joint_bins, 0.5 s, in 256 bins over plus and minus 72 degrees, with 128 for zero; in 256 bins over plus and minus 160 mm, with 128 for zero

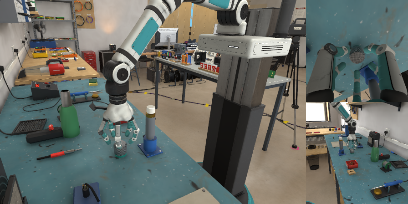R joints -12 73 66 0 42 -164, 694 138 70, 0 0 -100, -100 7 0, 67, tips 0 -41 147, 39 -13 147, 25 34 146, -25 33 147, -39 -13 147. Torso joints 923. Camera 878 736 468, -44 -82 -37, -89 46 2

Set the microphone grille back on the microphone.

128 135 123 128 127 128 77 128 135 128 122 129 128 124 123 128 132 123 128 134 129 128 128
